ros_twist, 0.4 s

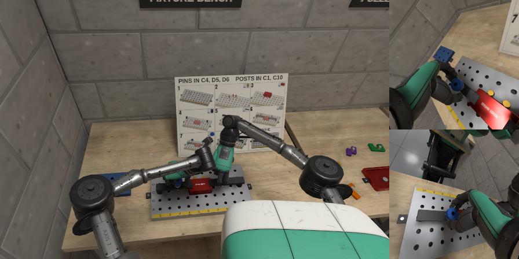R 483 -37 96, -1 -3 -100, -90 43 0, 28, tips 15 23 124, 24 66 125, 6 67 125, -10 43 56, -22 42 51. L 482 144 98, 0 -1 -100, -43 -90 1, 49, tips 15 -15 124, 23 -79 125, 6 -79 125, -10 -40 66, -21 -40 60. Base. Camera -23 166 888, 69 -11 -71, -11 -99 4

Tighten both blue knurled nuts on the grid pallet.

right_twist: {linear: {x: 0.000, y: 0.000, z: 0.000}, angular: {x: 0.00, y: 0.00, z: 0.00}}
right_gripper: {position: 0.014}
right_thumb: {thumb_x: 0.001, thumb_y: -0.002, thumb_z: 0.000}
right_index: {index_x: 0.000, index_y: 0.000, index_z: 0.000}
right_middle: {middle_x: 0.000, middle_y: 0.003, middle_z: 0.003}
right_ring: {ring_x: 0.000, ring_y: 0.000, ring_z: 0.000}
right_little: {little_x: 0.000, little_y: 0.000, little_z: 0.000}
left_twist: {linear: {x: 0.000, y: 0.000, z: 0.000}, angular: {x: 0.00, y: 0.00, z: 0.00}}
left_gripper: {position: 0.038}
left_thumb: {thumb_x: 0.000, thumb_y: -0.017, thumb_z: 0.000}
left_index: {index_x: -0.002, index_y: 0.016, index_z: 0.000}
left_middle: {middle_x: -0.002, middle_y: 0.016, middle_z: 0.000}
left_ring: {ring_x: 0.000, ring_y: 0.000, ring_z: 0.000}
left_little: {little_x: 0.000, little_y: 0.000, little_z: 0.000}
cmd_vel: {linear: {x: 0.000, y: 0.000}, angular: {z: 0.000}}
